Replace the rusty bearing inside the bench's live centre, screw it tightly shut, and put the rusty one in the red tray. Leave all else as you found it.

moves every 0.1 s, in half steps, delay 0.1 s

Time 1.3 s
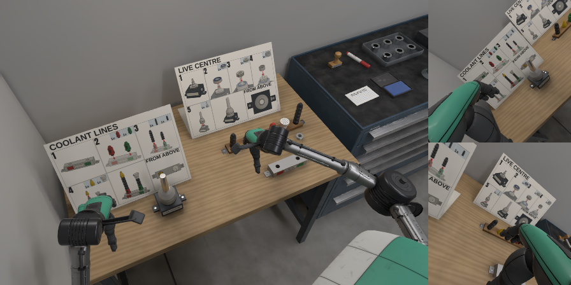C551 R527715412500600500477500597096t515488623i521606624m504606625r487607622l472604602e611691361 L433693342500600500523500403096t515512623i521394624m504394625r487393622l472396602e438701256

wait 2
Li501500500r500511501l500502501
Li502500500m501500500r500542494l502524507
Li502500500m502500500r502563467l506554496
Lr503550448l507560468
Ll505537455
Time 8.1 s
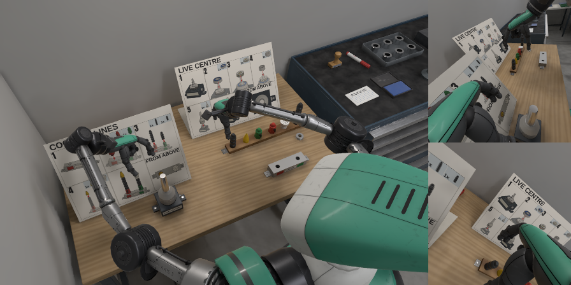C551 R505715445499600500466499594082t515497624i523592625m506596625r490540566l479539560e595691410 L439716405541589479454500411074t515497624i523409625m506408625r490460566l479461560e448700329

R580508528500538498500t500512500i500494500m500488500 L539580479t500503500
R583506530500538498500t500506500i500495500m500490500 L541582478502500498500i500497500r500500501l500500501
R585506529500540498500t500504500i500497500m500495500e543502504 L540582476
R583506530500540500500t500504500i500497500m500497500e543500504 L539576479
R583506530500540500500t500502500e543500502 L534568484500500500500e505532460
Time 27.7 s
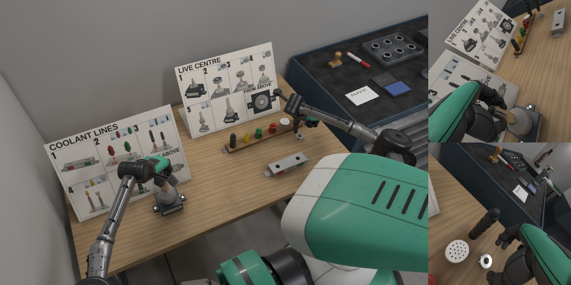C551 R584750473500600500583500556049t515515625i524578625m506579625r490541566l479539560e632702407 L455728396500600499478499403012t512467623i524440625m504441624r490460559l479460553e437678291

L502496502502404502500t507484494m501506497r500499498
L502496502500398502500t506484495i498510497l500499499e499482539
L503496504500388500500t506485495r500499499l500499499
L503496504500380502500t506478492i497513495m500508496r500499499l500499499
L503496504500376502500t506477491e514474611
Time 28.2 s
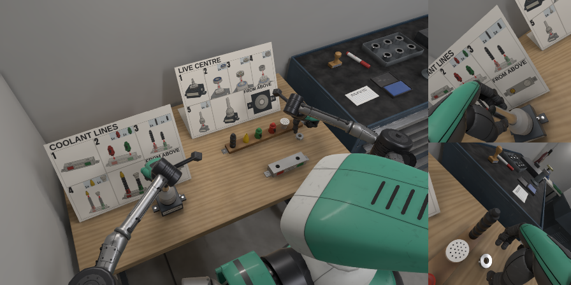C551 R584750472500600500583500556049t515515625i524578625m506579625r490541566l479539560e632702407 L455728396501600500571499429013t514468623i524440625m505441624r490458557l478459551e438674300

L501496504498374502500i497513495m500509496r499499499
L501496504498374502500t507476491i497513495e532482618
L501496504498380502500t507475490i497514495e540478611
Re500498500 L501498504498392502500t507474490e545462593
L501496504498420502500t507475490e540460566
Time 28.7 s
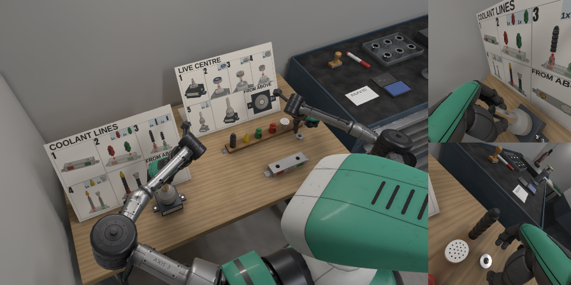C551 R585750473500600500583500556049t515515625i524578625m506579625r490541566l479539560e632702407 L455728396500600501597499524013t514468623i523439625m505441624r490457556l478458551e446668325

L498496502498458502500
Lt507477491m501509496
Lt507478492
Lt507479492i498514495m501508496
L500500500500500500500t506480493i498513495
hold
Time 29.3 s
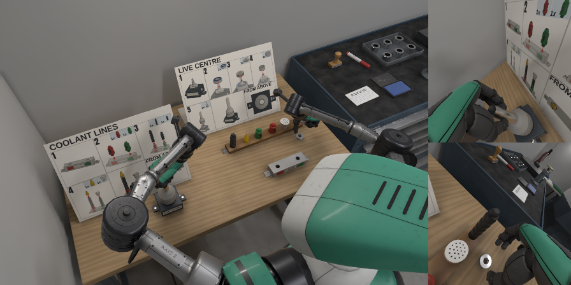C551 R585750472500600500583500556049t515515625i524578625m506579625r490541566l479539560e632702407 L455728396500600500591500542013t515468624i524439626m506441625r490457556l478458551e448666329

hold
hold
L500500500500500500500
hold
hold
hold
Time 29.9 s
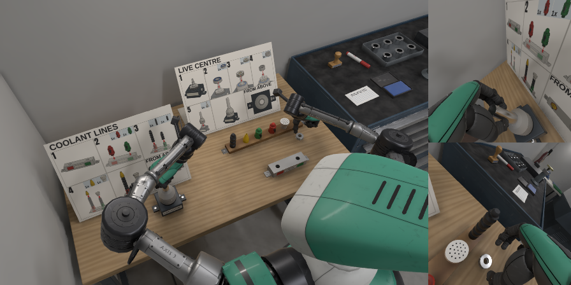C551 R585750473500600500583500556049t515515625i524578625m506579625r490541566l479539560e632702407 L455728396499600501591500542013t515468624i524439625m506441624r490457556l478458551e448666329

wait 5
L498498502500502500500t503488496i498508497m500504498
L497498505498504500500t500499500i500501500m500501500e504488501
L497496507498506500500t500501500i500499500m500499500e507482503
L499498504500510500500t500501500i500498500m500498500e503480495
L501498504500530500500t501501500i500498500m500498500
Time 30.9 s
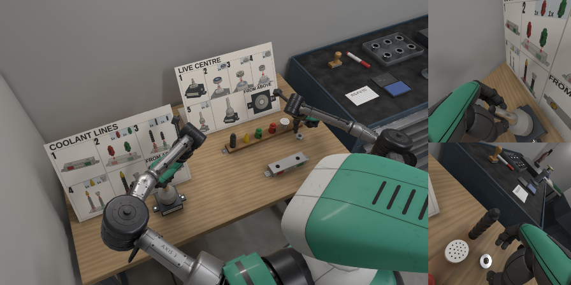C551 R585750473500600500583500556049t515515625i524578625m506579625r490541566l479539560e632701407 L455728396499600500592501539017t514470624i524438626m506439625r490457556l478458551e449663329

L500500502500556500500t501502500i500497500m500498500
L500498500500582498500t501505500i500495500m500495500r500502502l500501501
L500498498500600498500t500503500m500494500r500502506l501502505
L502498498500610500500t500502500r500500505l500501504
L502498498500614500500m500499500r500500503l500501503
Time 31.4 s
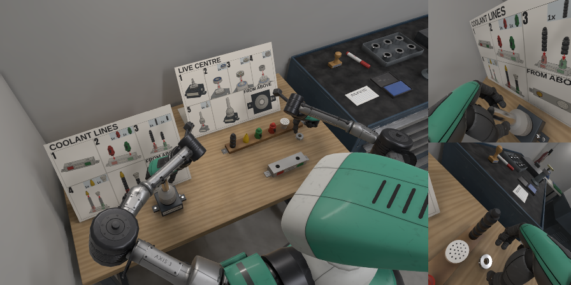C551 R585750473500600500583500556049t515515625i524578625m506579625r490541566l479539560e632702407 L455728397500600499598500478027t515474624i524432626m506432625r490459560l478460554e442664313

L500500498500614500500r500500502l500500502
L500500498500612500500r500500502e485530403
L500500498500608498500r500500502l501500502
L500498498500604498500r500500502
L498498500502600498500r500500502l501500502
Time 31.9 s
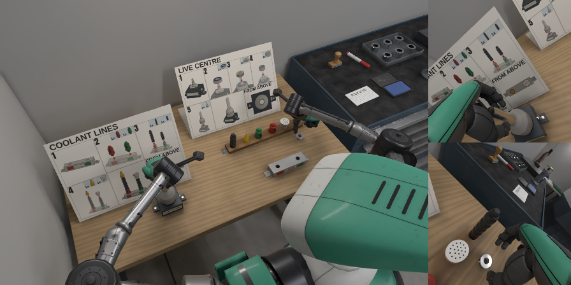C551 R585750473500600500583500556049t515515625i524578625m506579625r490541566l479539560e632702407 L455728396499600498537499407027t515474624i524432626m506432625r490459563l478460557e438671292

L498500500502598498500r500500502
L498502500499594496500
L498500500499594496500r500501501l500501501
L500500500500594498500
L500500500500602498500
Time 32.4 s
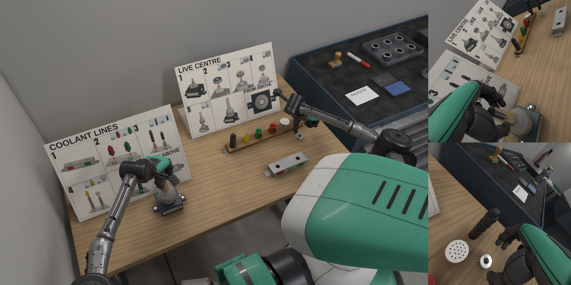C551 R584750473500600500583500556049t515515625i524578625m506579625r490541566l479539560e632702407 L455728396499600499455499411027t515474624i524432626m506432625r490460566l479461559e437674294

L500500500497608496500
L500500502497612496500e512500599
L502500502497612496500
L502500502498604498500
L502500500498588498500e528500586
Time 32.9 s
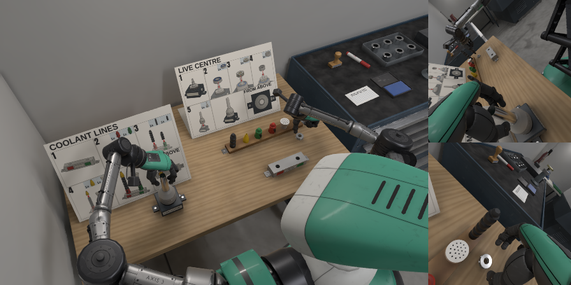C551 R584750473500600500583500556049t515515625i524578625m506579625r490541566l479539560e632702407 L455728396500600500401500483027t515474624i524432626m506432625r490460566l478461560e441675317

L502498500498554498500
L502498498498522500500
hold
hold
hold
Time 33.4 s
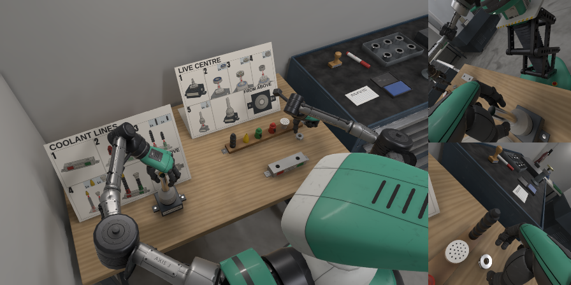C551 R584750473500600500583500556049t515515625i524578625m506579625r490541566l479539560e632702407 L455728396500600500401500515027t515474624i524432626m506432625r490460566l478461560e444675323

L500498502500498500500t500496500i500506500m500504500
hold
L500498500500496500500i499506499m500504500
L500500498500494500500t500497500i499504499m500504500
L500500498500492500500t500497500i500503500m500504500
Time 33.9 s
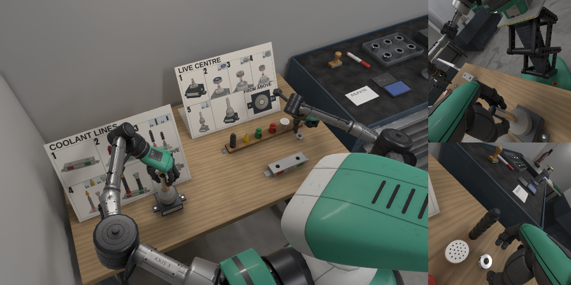C551 R585750473500600500583500556049t515515625i524578625m506579625r490541566l479539560e632702407 L455728396500600500401500512018t515471624i524438625m506437625r490460566l478461560e443675323

L500498500500486500500t501491498i499505499m500504499r500500499l501499499
L500498500500464500500t502482494i498509497m500506496r500500497l501500497
L500500498500438500500t503474489i498513495m500510494l501500497
L500498498502408502500t503475490r500500497l501500497e475492409
L500498498502388502500t505474490i498514495m499512496r500500497l501499497
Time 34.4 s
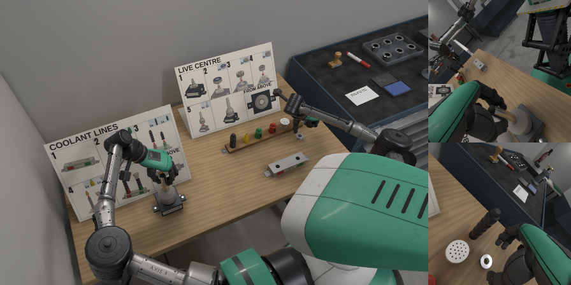C551 R584750473500600500583500556049t515515625i524578625m506579625r490541566l479539560e632702407 L455728396499600499404499472013t513467623i524440625m507439624r490460563l479461556e440675312

L502498500502382502500t506471488i497516494m499514494
L502498500502386500500t507467485i496518493m499516493r500500497l500500498
L502496500502396500500t508468485l500500498e497496429
L502496500502402502500t508471487i496515494m499514493r500499497l500500498
L502496500502406502500t508475490i496513495m499511495l500499498
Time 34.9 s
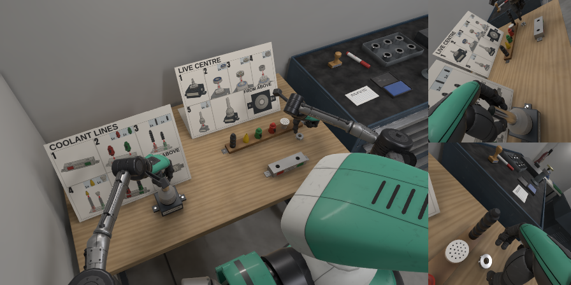C551 R584750473500600500583500556049t515515625i524578625m506579625r490541566l479539560e632701407 L455728396500600499467499406012t512467623i525441625m507439625r490460559l479460553e437674292

L502496500502406502500t508478492i497511496m499510496r500499498
L502496502502408500500t508481493i497510496m499509496r500499499l500499499
L502496502500404502500t508484495i498509497m499508497r500499499l500499499
L502496502500394502500t507485495m499507497r500499499e504472558
L503496504500382502500t507484495r500499499
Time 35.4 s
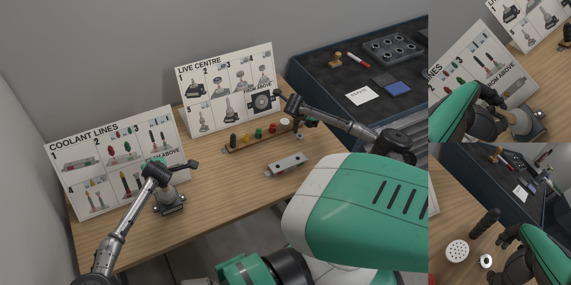C551 R584750473500600500583500556049t515515625i524578625m506579625r490541566l479539560e632701407 L455728396501600500549499413013t514468624i524440625m506440625r490458556l478459551e438672294

L503496504500376502500t506482494i498511496m500507497r499498499
L501496504498374502500t506479492i497513495m500508496e526466619
L501496504498374502500t507477491m500509496
L501496504498378502500t507476491i497514495e541484615
L501496504498388502500t507475490m500510495e539492594
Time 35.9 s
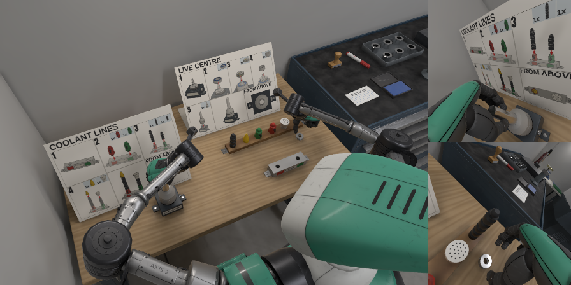C551 R585750473500600500583500556049t515515625i524578625m506579625r490541566l479539560e632702407 L455728396501600501600499501013t515468624i524440625m506440625r490457556l478459551e444665320

L501498504498410502500e540482574
L500496502498448502500
Lt507477492m499510496
L498496502498496500500
Lt507479492i497513495m500509496
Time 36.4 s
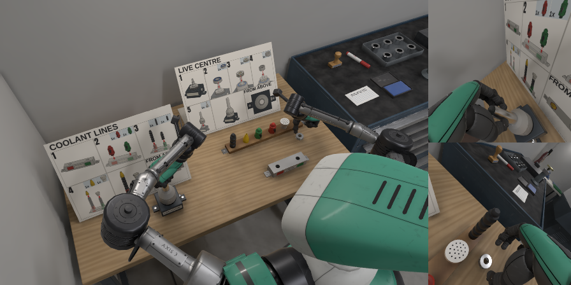C551 R585750473500600500583500556049t515515625i524578625m506579625r490541566l479539560e632702407 L455728396500600500591500541013t515468624i524440626m505440625r490457556l478459551e449663330

Lt507481493m500507496
L500500500500500500500t506482494i498511496m500506497
hold
hold
Li498512496
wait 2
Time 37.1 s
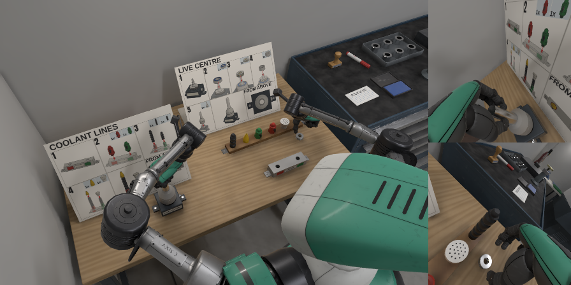C551 R585750473500600500583500556049t515515625i524578625m506579625r490541566l479539560e632702407 L455728396500600500591500542013t516468624i524439626m505440624r490457556l478459551e449663330

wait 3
L498498502500502500500t503489497i498507498m500503499
Lt501498500i500501500m500501500
L498498502500506500500t500501500i500499500m500499500
L498498502500510500500t500501500i500499500m500498500
L500498502500532500500t501501500i500498500
L500498502500556500500t501502500i500497500m500498500
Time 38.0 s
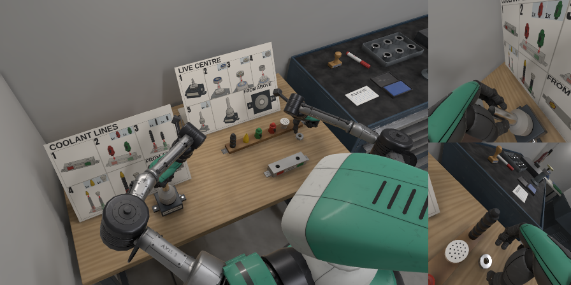C551 R585750473500600500583500556049t515515625i524578625m506579625r490541566l479539560e632702407 L455727396500600500595500532018t515470624i524438626m505438625r490457556l478459551e448663328

L500498500500582500500t500504500i500494500m500495500r500502502l500501501e472494436
L500498498500600500500m501494500r500501504l500501503
L501500496500610500500m501496500r500502507l501502506
L501500496500612500500l500500504e469520394
L500500498500614498500r500500504l500500502
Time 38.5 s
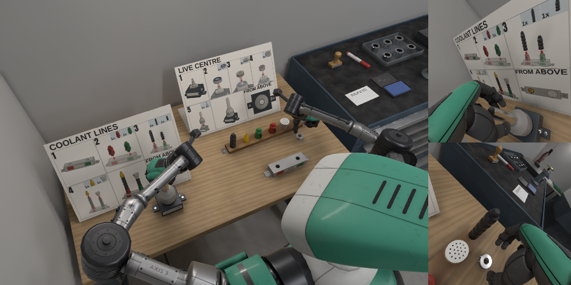C551 R585750473500600500583500556049t515515625i524578625m506579625r490541566l479539560e632702407 L455728396500600500587500450028t515474624i524432626m506432625r490459562l478460556e440665308

L500498500500614498500r500500502l500500502
L500500498500610498500i499501499r500500502
L500500498500604500500
L498500500502598498500r500500501l501500502e499518464
L498500500502594498500r500501501
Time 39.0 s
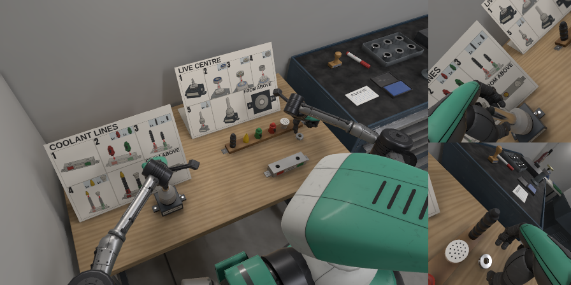C551 R584750473500600500583500556049t515515625i524578625m506579625r490541566l479539560e632701407 L455728396499600499511499401027t515474624i523433625m506432625r490459565l478461558e438672291

L498500500502592498500
L498500500500592498500
L500500500499594496500
L500500500497600496500
L500500502500608498500
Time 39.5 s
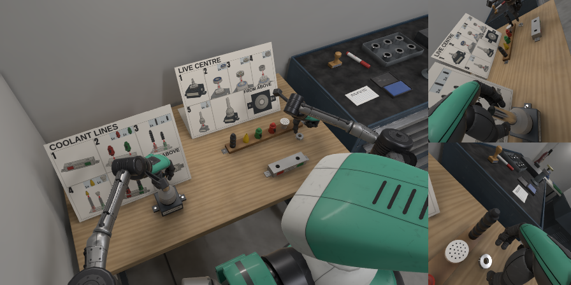C551 R584750473500600500583500556049t515515625i524578625m506579625r490541566l479539560e632701407 L455728396499600499435499424027t515474624i523433625m506432625r490460566l479460559e438674297

L500500502500612498500
L502500500498612498500
L502500500498604498500e525502603
L502498500498590498500
L502498500498558498500
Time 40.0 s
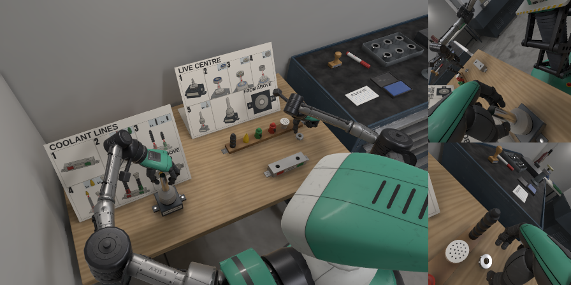C551 R584750473500600500583500556049t515515625i524578625m506579625r490541566l479539560e632702407 L455727396500600501400500504027t515474624i523433625m506432625r490460566l479460559e442675320

hold
hold
hold
hold
Lt500495500i500503500m500505500
L500500500500498502500
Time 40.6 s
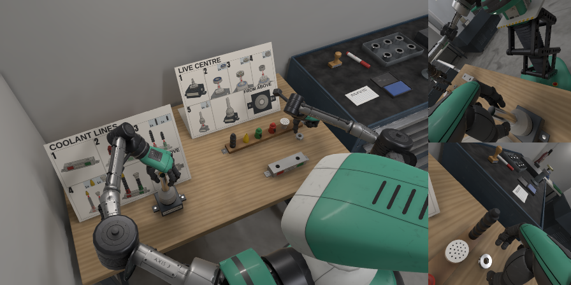C551 R584750473500600500583500556049t515515625i524578625m506579625r490541566l479539560e632701407 L455727396500600500401500515027t515474624i523433625m506432625r490460566l479460559e443675323

L500500500500496502500t500495500i500503500m500505500
L500498498500494500500t500501500i500504500m500505500
L500498500500492500500
L500500500500486500500i500504500
L500500500500464500500t500492498i500501499m500503498
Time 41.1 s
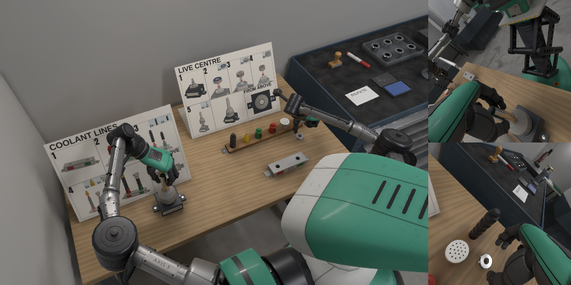C551 R585750473500600500583500556049t515515625i524578625m506579625r490541566l479539560e632701407 L455727396500600500401500510018t515472624i523438625m506439626r490460566l479460559e443675322

L498500498500438500500t501481494i499506497m499508496r500499498l500500498e481492440
L498498498502408502500t503471489i498511496m499512494r500500497
L500498498502388502500t505466485i498515494m499516492l501500497
L502496498502382502500t506464483i497517493m499518491r500500497
L502496500502386500500t506465483r500500497l501499498e492494410
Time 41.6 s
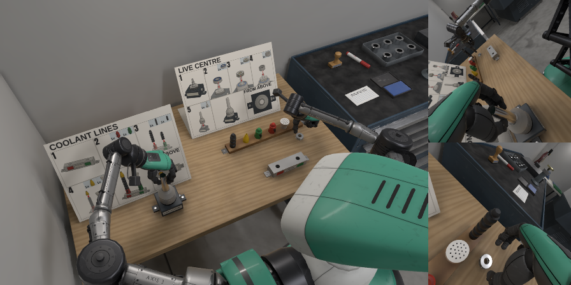C551 R584750473500600500583500556049t515515625i524578625m506579625r490541566l479539560e632702407 L455728396499600499417499444013t514467623i524439624m506440625r490460563l479460557e438675301

L502496500504394499500t507466484l500500498
L502496502504402501500t507468485m502513493r500500497l500500498
L502496502502406502500t506471487i498516494m503510494l500500498
L502496502502406500500t505474489i498515495m503509495r500499497l500499498
L505496503502406500500t504475490i497513496l500499498
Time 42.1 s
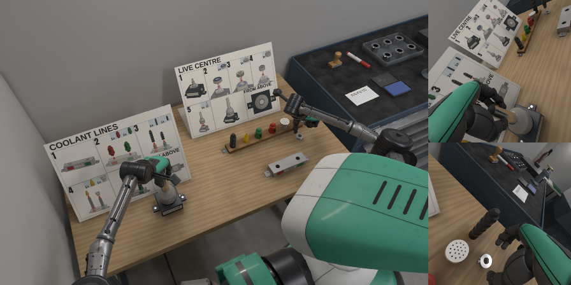C551 R584750473500600500583500556049t515515625i524578625m506579625r490541566l479539560e632701407 L454728396500600499491499400011t515466623i525439625m505442624r490460559l479460553e438674289

L507496503502404502500t504478491i497511496m501508496r500499498l500499498
L507496505500394502500t503480492i497510496m500507496r500499499e502474557
L505496505500384500500t504482494i497512496m500507497l500499499
L503496506500378502500r500499499e515464605
L503496506500374502500t507479492i497512496m500509496r500499499
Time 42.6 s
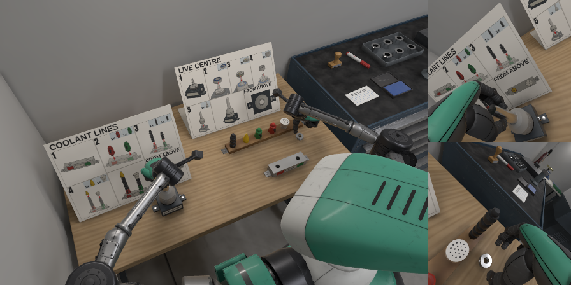C551 R584750472500600500583500556049t515515625i524578625m506579625r490541566l479539560e632701407 L455728396501600500573499432013t512467624i524439625m506441624r490458557l478458551e439669304

L503496506500374502500r500498499e534474620
L501496506500376502500t508477491
L501496506500388502500t508475490i498513495m500509495e542488596
L501496506500410502500m500510495e540482574
L499496506500448502500t508475490
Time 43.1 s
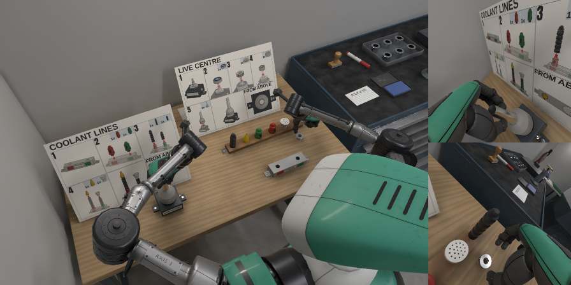C551 R585750472500600500583500556049t515515625i524578625m506579625r490541566l479539560e632702407 L455728396500600500596500527012t512467623i523439625m506441624r490457556l478458551e448664328

hold
L499496504500496500500t509475490
hold
L500500502
hold
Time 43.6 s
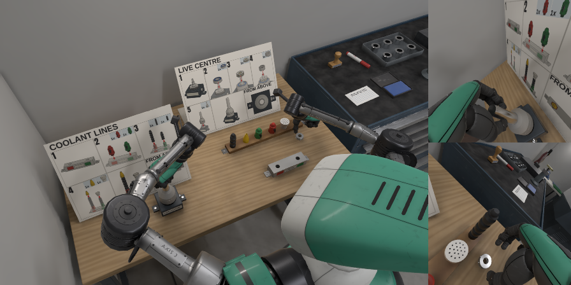C551 R585750472500600500583500556049t515515625i524578625m506579625r490541566l479539560e632702407 L455728396500600500591500542012t513467623i523439625m506441624r490456556l478458551e449664329

hold
L498500502
hold
L499498504t504487496i499507498m500505498
L497496507500502500500t499500500i500500501m500500501
L497496507500504500500t500501500i500499500m500499500
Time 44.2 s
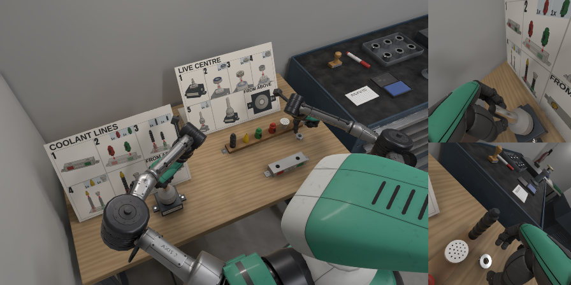C551 R585750473500600500583500556049t515515625i524578625m506579625r490541566l479539560e632702407 L455728395500600500591500542013t514467624i524438625m506441624r490456556l478458551e449664329

L497496507500506502500t500501500i500499500m500498500
L499498504500520502500t501501499i500498499m500498499
L498498502500544500500t501502499i500497499m500498499
L498498500500570498500t502505500i500496500m500495500r500502504l501502502
L500498500500594500500m500494500l500501503e471496428
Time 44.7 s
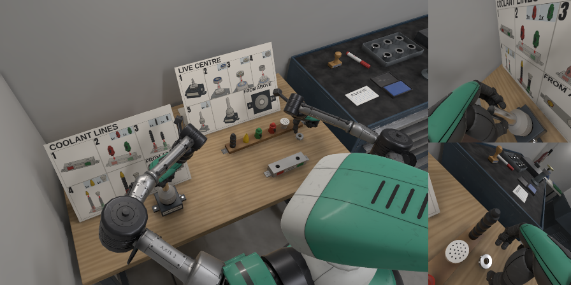C551 R585750473500600500583500556049t515515625i524578625m506579625r490541566l479539560e632702407 L455727397500600500598500521021t513471623i524435625m506437624r490457556l478458551e446663324

L502498498498608500500r500502507l501502506
L502498498498612500500t500501501m500499501r500500504l500500504
L500500498500612500500t500500501r500500504l500500502e473524395
L500500498500614500500m500501500l500500502
L500500498500612498500r500500502
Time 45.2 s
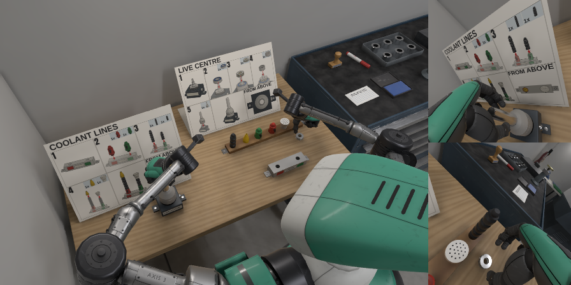C551 R584750473500600500583500556049t515515625i524578625m506579625r490541566l479539560e632702407 L455727396499600499575500434028t515475624i524432625m506432626r490459563l478460557e439667301

L498498498500606498500
L498500498502602498500r500501501l500500501
L498500498502598498500e499516474
L498500500500596498500r500501501
L498500500500594498500l501501501
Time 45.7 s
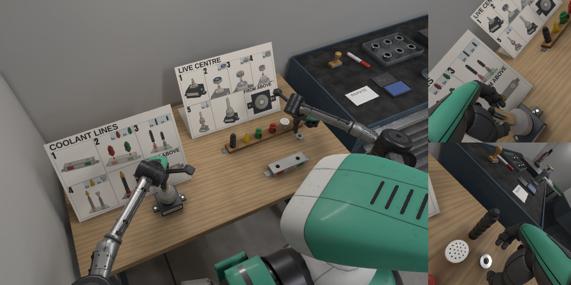C551 R585750473500600500583500556049t515515625i524578625m506579625r490541566l479539560e632702407 L455727396499600499495499400027t515474625i524432625m506432625r490460565l478460559e438673290

L500502500500594498500
L500500500500598498500
L500500500497606496500
L500500502497610496500
L500500502497612496500
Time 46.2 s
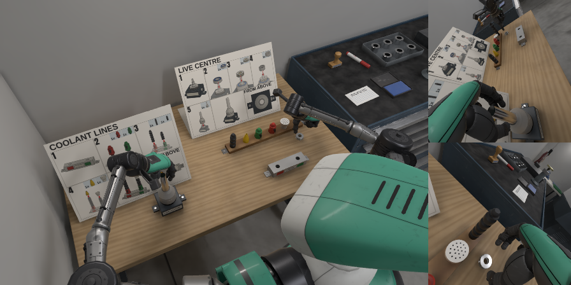C551 R584750473500600500583500556049t515515625i524578625m506579625r490541566l479539560e632702407 L455727396499600500421499439027t515474625i524432625m506432625r490460566l479461560e438675304

L502500502498608498500
L502500500498598498500e528500597
L502500500498572498500
L502498498498536500500
L502498498
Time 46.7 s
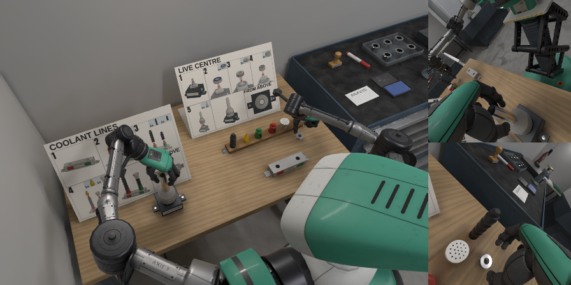C551 R585750473500600500583500556049t515515625i524578625m506579625r490541566l479539560e632702407 L455727397500600501401500513027t515474625i524432625m506432625r490460566l479461560e443676323

hold
hold
Lt500496500i500502500m500502500
L500500500500498500500t500494500i500508500m500508500
L500500500500496500500t500494500i500510500m500509500
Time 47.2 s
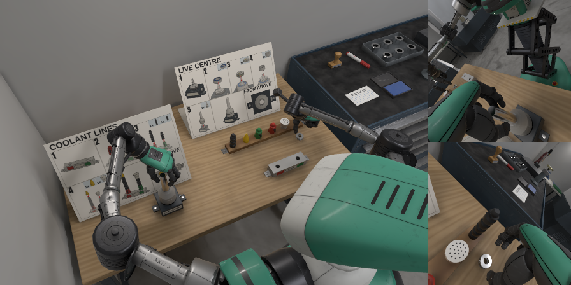C551 R585750473500600500583500556049t515515625i524578625m506579625r490541566l479539560e632702407 L455727396500600500401500514024t515472625i524434625m506434625r490460566l479461560e443676323

L500500498500494500500t500495500i500505500m500505500
L500498498500492500500t501493498i499502499m500502499
L500500500500486500500t503477492i498509497m500508496r500499498l500500498
L500500500500464500500t505465484i497516493m499515492r500500497
L500498500500438500500t504472489i498513495m499512494l501500497e481496442
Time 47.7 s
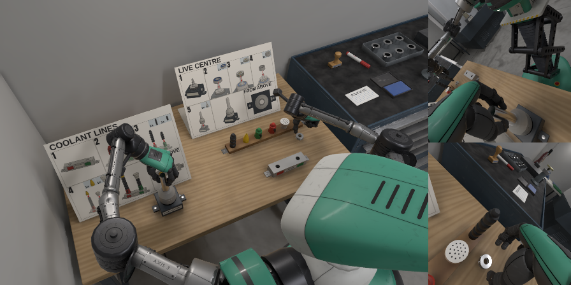C551 R584750473500600500583500556049t515515625i524578625m506579625r490541566l479539560e632702407 L455727396500600500400500506014t514468624i524439625m506439625r490459565l479461558e442676320

L500498498500408502500t505471488i498514495m499513494r500500497
L502498500502390502500t505472488r500500497l501499497
L502498500502384502500t505470486i497515494m500514493e485496395
L502498500502386500500t506465483i496517493m500516492r499500497l500500498
L502496500502394500500t506464481i496518492m500517491l500500498
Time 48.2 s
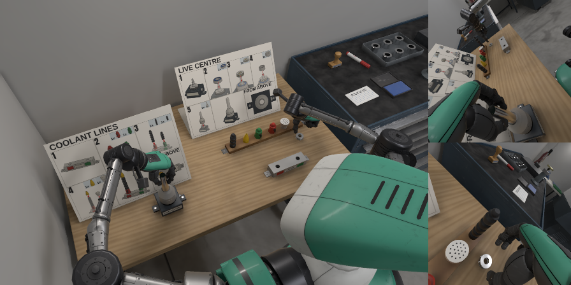C551 R584750473500600500583500556049t515515625i524578625m506579625r490541566l479539560e632702407 L455727396499600499430499429012t514467624i524440625m506440625r491460561l480460555e437675297

L502496500502402502500r500499497l500500498
Re500500502 L502496502502406502500t506465482m499517491l500499498e502490467
L504496501502406502500t506465483r500499498
L502496502502404502500
L500496502500400502500
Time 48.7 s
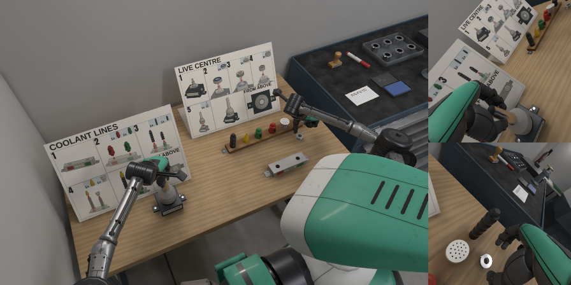C551 R584750472500600500583500556049t515515625i524578625m506579625r490541566l479539560e632702407 L455728396500600500508500400012t513467624i523440625m505440625r490459557l479459552e438673290

L500496502500392502500t508466484i498517493m500516492r500499499l500499499
L501496504500382502500
L501494504500376502500
L501494504498374502500m500515492r499499499
L499490504498374502500t507467484e536470621
